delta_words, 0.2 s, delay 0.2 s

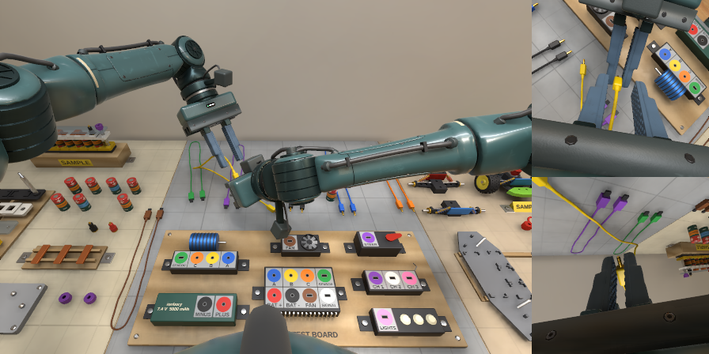R -54 382 389, -47 65 61, -79 0 -61, 10. L -72 333 412, 40 76 -50, -78 0 -62, 26. Base. Head 0 43. Camera 1294, 0 68 73, 100 0 0

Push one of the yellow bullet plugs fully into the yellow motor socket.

R away 1 close 10 L down 5
